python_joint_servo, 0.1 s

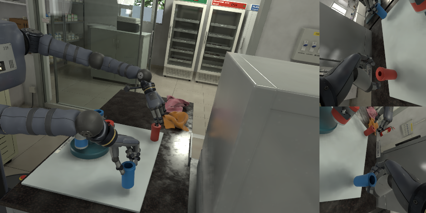R joints 71 21 -54 42 84 -58 -70, 764 -181 124, 35 -7 -93, 32 95 5, 40, tips 15 19 124, 24 74 125, 6 74 125, -10 40 60, -21 39 54. L joints 76 24 -71 46 87 -48 -53, 773 185 124, 33 14 -93, -49 87 -5, 56, tips 15 -11 124, 24 -82 125, 7 -83 125, -10 -40 66, -22 -39 60. Torso joints 685. Camera 935 -724 599, -16 90 -40, 97 23 13
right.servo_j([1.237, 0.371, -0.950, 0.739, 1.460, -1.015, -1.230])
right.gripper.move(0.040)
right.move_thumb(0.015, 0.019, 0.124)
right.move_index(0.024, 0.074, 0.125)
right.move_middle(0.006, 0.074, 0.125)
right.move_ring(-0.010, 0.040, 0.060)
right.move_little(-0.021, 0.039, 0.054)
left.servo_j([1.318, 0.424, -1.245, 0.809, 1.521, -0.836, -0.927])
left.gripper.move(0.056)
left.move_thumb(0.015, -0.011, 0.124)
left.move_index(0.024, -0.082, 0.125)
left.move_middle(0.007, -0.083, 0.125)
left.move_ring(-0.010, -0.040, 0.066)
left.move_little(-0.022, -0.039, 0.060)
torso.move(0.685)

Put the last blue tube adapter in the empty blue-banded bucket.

right.servo_j([1.233, 0.466, -0.978, 0.974, 1.463, -1.072, -1.104])
right.gripper.move(0.025)
right.move_thumb(0.020, 0.062, 0.108)
right.move_index(0.021, 0.051, 0.118)
right.move_middle(0.006, 0.052, 0.117)
right.move_ring(-0.010, 0.041, 0.057)
right.move_little(-0.021, 0.040, 0.052)
left.servo_j([1.319, 0.426, -1.246, 0.814, 1.519, -0.836, -0.923])
left.move_little(-0.021, -0.039, 0.059)
